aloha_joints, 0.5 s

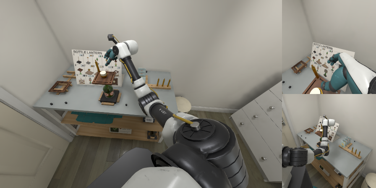R joints 48 20 87 32 -75 43, 688 -295 1029, 35 60 -72, 89 -46 5, 65, tips 15 9 124, 23 88 125, 6 88 125, -10 41 66, -21 39 60. Torso joints 304. Base. Head -41 46. Camera 86 -57 1400, 47 -46 -75, -66 -75 4
[0.840, 0.348, 1.510, 0.562, -1.318, 0.756, 0.67, 0.015, 0.009, 0.124, 0.023, 0.088, 0.125, 0.006, 0.088, 0.125, -0.010, 0.041, 0.066, -0.021, 0.039, 0.060, 0.304, 0.000, 0.000, 0.000, -0.718, 0.802]

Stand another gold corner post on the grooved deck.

[0.706, 0.623, 1.531, 0.808, -1.321, 0.511, 0.34, 0.015, 0.024, 0.125, 0.023, 0.070, 0.125, 0.006, 0.069, 0.125, -0.010, 0.040, 0.066, -0.022, 0.039, 0.059, 0.304, 0.000, 0.000, 0.000, -0.718, 0.802]
